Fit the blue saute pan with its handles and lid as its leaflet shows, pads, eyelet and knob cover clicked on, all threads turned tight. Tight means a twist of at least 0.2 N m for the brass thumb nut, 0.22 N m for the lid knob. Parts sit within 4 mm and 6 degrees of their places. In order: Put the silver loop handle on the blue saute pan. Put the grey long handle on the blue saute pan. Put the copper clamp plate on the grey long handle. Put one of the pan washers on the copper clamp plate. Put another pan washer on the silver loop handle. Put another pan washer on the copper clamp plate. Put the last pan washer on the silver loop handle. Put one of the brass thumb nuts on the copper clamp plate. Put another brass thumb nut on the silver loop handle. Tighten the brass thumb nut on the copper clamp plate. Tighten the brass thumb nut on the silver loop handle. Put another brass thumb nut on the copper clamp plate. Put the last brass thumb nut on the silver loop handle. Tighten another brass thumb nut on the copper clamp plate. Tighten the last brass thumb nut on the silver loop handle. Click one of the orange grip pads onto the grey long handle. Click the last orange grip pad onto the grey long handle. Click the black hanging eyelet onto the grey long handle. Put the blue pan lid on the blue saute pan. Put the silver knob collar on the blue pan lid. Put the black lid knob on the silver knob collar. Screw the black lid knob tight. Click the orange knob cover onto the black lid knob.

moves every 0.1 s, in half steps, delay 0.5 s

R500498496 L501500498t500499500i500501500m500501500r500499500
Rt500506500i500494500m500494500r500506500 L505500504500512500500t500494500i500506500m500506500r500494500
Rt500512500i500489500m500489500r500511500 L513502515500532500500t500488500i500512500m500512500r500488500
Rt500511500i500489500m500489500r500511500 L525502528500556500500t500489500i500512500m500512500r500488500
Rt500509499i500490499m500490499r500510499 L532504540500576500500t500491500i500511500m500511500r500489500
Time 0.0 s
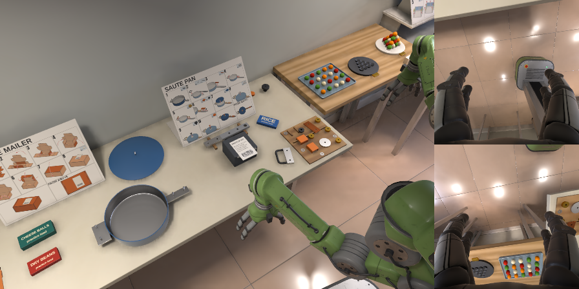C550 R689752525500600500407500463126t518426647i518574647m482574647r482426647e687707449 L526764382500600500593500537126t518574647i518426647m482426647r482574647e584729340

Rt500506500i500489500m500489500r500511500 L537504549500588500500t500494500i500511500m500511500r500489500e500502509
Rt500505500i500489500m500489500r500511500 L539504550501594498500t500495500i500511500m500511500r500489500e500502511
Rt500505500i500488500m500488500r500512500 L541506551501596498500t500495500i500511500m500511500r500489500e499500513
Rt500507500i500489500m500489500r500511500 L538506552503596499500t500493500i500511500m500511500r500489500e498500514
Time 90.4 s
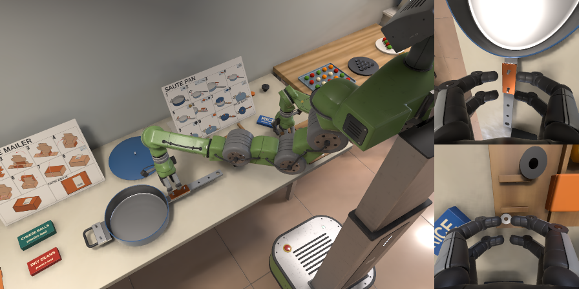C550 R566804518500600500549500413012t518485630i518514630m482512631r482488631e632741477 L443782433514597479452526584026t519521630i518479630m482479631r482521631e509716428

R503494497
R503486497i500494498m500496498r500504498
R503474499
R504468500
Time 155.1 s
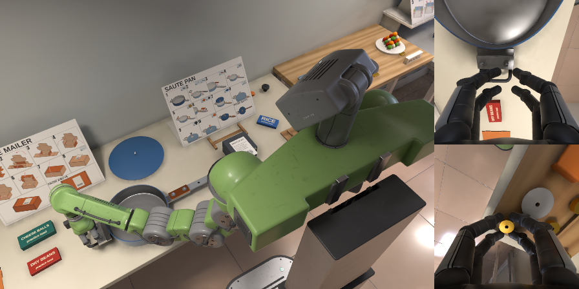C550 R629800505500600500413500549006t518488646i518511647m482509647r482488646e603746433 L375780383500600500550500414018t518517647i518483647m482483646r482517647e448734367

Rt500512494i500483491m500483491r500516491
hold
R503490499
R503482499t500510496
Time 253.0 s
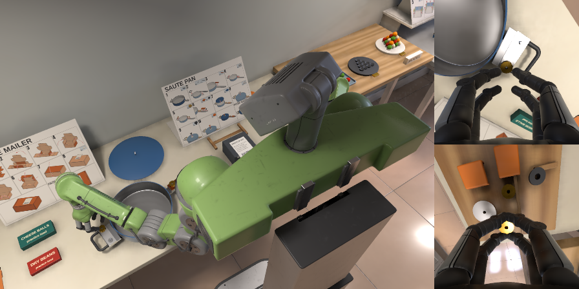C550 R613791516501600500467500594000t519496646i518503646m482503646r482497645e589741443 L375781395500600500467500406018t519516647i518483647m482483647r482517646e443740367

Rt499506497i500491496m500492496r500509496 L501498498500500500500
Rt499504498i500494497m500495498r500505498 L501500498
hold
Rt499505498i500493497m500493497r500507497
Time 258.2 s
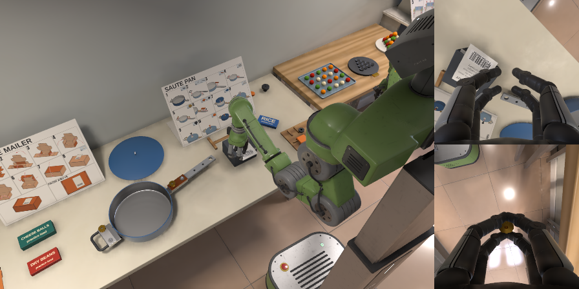C550 R691791553501600500467500594000t519497647i518503647m482503646r482497646e666744481 L514770466499600500460499409018t519516647i518483647m482483647r482517646e554730404

Rt499504498i500493497m500493497r500507497 L619500563503504499500
Rt499505497i500492496m500492496r500508496 L619498563503504499500
Rt499507497i500490495m500490496r500510495 L619498563502504496500
Rt499505498i500493497m500493497r500508497 L619500563502506496500
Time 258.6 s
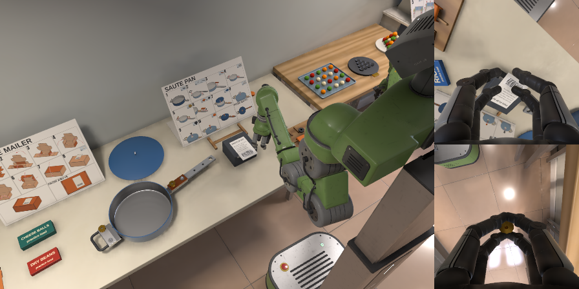C550 R691791553501600500467500594000t519497646i518503646m482503646r482497646e666744481 L539770480499600499457499410018t519516647i518483647m482483647r482517646e558729408

Ri500492497m500492497 L617510562
Rt499503499i500495498m500495498r500505498 L616524560503504499500
Rt499502499i500497499m500497499r500503499 L599544552503506499500e543504552
Rt499501499i500499499m500499499r500502499e501500503 L580566542503506497500e536510538
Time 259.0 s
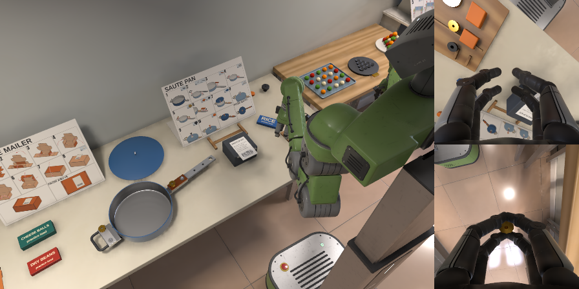C550 R691791553501600500467500594000t519497646i518503646m482503646r482497646e666744481 L563770493499600499455499411018t519516647i518483647m482483647r482517646e564729419

Re501496503 L549572524e522524520
Rt499502499i500497498m500497498r500503498 L522562510503502497500
Rt499504498i500494497m500493497r500506497 L504540500
Rt499505497i500492496m500492496r500508496
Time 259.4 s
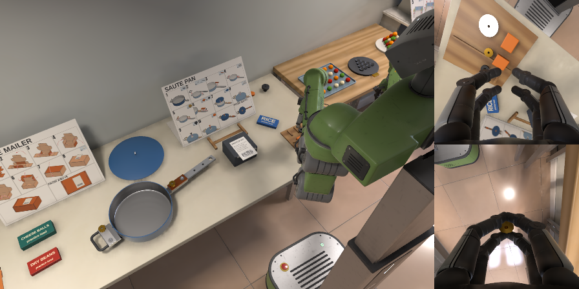C550 R691791553501600500467500594000t519497647i518503646m482503646r482497647e666744481 L588773506499600499452498412018t519516647i518483647m482483647r482517646e573728433

Rt499506497m500492496
Ri500490495m500490495r500510495
Rt499508496i500488494m500488494r500512494
Rt499506498i500491496m500491496r500509496
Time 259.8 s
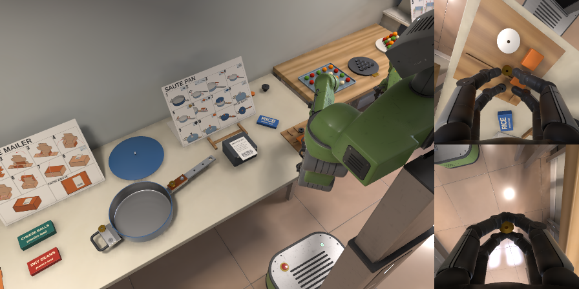C550 R691791553501600500467500594000t519496646i518503646m482504646r482497647e666744481 L600787512499600498449498414018t519516647i518483647m482483647r482517646e579731439

hold
Ri500492497m500492497r500508496 L497500497
Rt499503499i500496499m500496499r500504498
Rt499502499i500497499m500498499r500503499
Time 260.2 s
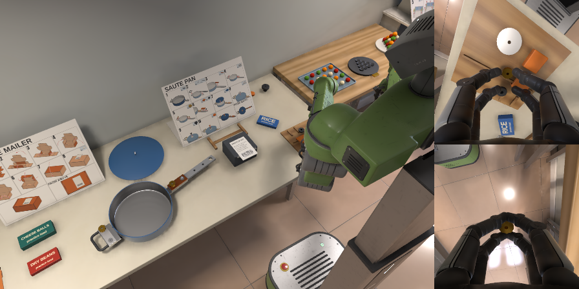C550 R690791553501600500467500594000t519497646i518503646m482503646r482497646e666744481 L600789512500600500449500414018t519516647i518483647m482483647r482517646e578732438

Rt499501499i500499499m500499499r500502499
Rt499500499r500501499
Rt499502499i500497499m500497499r500504499 L497498501505500502500t500504500i500497500m500496500r500503500
Rt499505498i500492497m500493497r500508497 L495500511523500508500t500507500i500494500m500494500r500506500
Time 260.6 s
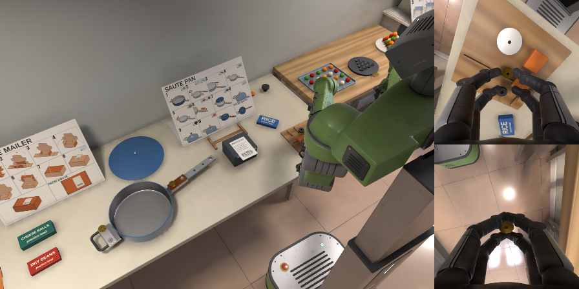C550 R691791553500600500467500594000t519497647i518503646m482503646r482497646e666744481 L600789512500600500449500414018t519516647i518483647m482483647r482517646e578733438

Rt499506498i500491496m500491496r500510496 L495502517536500512500
Rt499503499i500495498m500496498r500505498 L494504519542500514500
Rt499501499i500498499m500498499r500502499 L495502517536500512500
Ri500499499m500499499r500501499 L497500507521500507500
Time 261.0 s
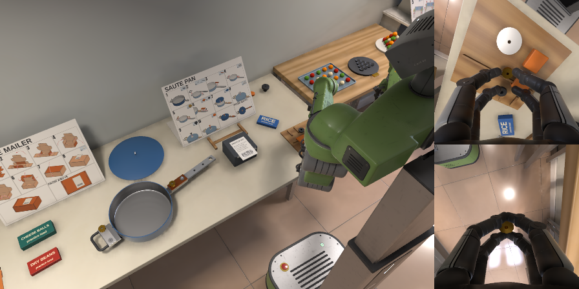C550 R691791553500600500467500594000t519497646i518504646m482503646r482496646e666744481 L600789512500600500449500414018t519516647i518483647m482483647r482517646e578733438

Ri500498499m500498499r500502499 L499498502
Rt499505498i500494497m500493497r500507497
Rt499506497i500491496m500491496r500509495
Rr500508496 L499502497
